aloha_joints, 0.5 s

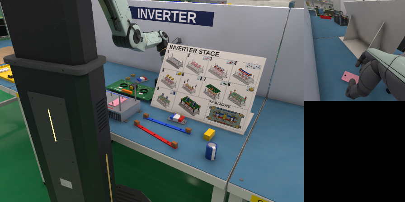R joints 4 23 60 -38 -104 154, 548 -198 40, 19 -37 -91, -89 -46 0, 30, tips 22 22 129, 22 90 131, 8 52 89, -13 48 79. Torso joints 763. Base. Camera -585 -465 517, 82 32 -46, 37 -93 0
[0.078, 0.397, 1.056, -0.668, -1.821, 2.687, 0.26, 0.022, 0.022, 0.129, 0.022, 0.090, 0.131, 0.008, 0.052, 0.089, -0.013, 0.048, 0.079, 0.763, 0.000, 0.000, 0.000]

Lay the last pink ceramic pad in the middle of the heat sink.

[0.082, 0.425, 0.956, -0.659, -1.765, 2.726, 0.26, 0.022, 0.022, 0.129, 0.022, 0.090, 0.131, 0.008, 0.053, 0.089, -0.013, 0.048, 0.079, 0.763, 0.000, 0.000, 0.000]
